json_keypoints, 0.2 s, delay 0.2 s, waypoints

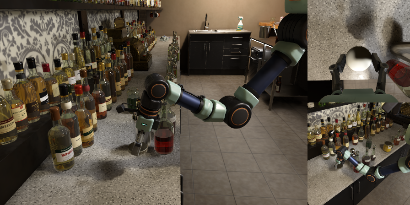R 554 171 113, 31 0 -95, 1 -100 0, 69. Base. Camera 409 885 560, 11 -93 -36, -99 -11 -2
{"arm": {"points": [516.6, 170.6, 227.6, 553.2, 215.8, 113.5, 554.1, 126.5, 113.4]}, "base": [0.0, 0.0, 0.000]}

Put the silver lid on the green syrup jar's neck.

{"arm": {"points": [553.7, 171.7, 315.6, 590.1, 211.8, 201.4, 590.4, 132.2, 201.3]}, "base": [0.0, 0.4, 0.000]}
